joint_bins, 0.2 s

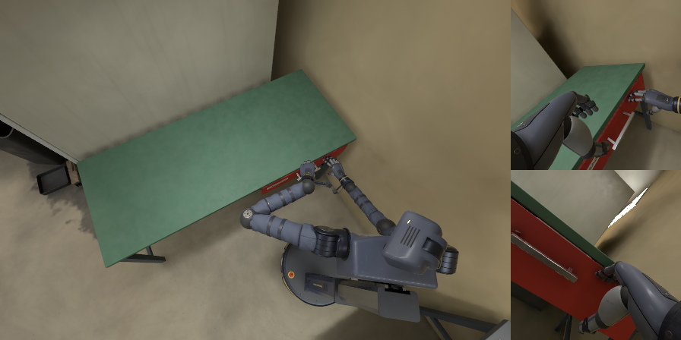R joints 24 -5 -32 45 -23 16 31, 631 80 734, 57 43 -70, 56 42 71, 91, tips 14 -7 124, 21 99 126, 4 100 125, -13 100 122, -28 100 105. L joints 27 71 -42 137 28 -60 73, 465 236 968, 21 -20 -96, -98 -5 -21, 61, tips 15 -9 124, 21 -85 125, 4 -85 125, -13 -85 121, -27 -88 109. Torso joints 721. Base. Camera -60 495 2183, 38 4 -92, 13 -99 1

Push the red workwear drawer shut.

127 129 128 129 128 128 128 252 128 127 128 128 130 127 128 128 128 128 130 128 128 129 127 128 128 128 128 128 128 128 164 128 128 128 128 128 128 128 128 128 128 128 128 128 128 128 128 128 128 128
